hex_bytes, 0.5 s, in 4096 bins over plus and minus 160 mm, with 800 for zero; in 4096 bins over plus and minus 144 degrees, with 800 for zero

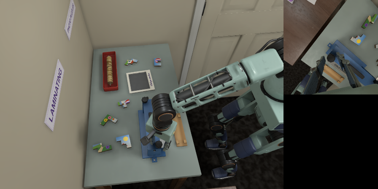R 54 790 308, 0 100 -1, -87 1 49, 46. Base. Camera 925, -2 82 58, 100 2 0

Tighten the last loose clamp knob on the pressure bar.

8008007798008007FDAA8800800800
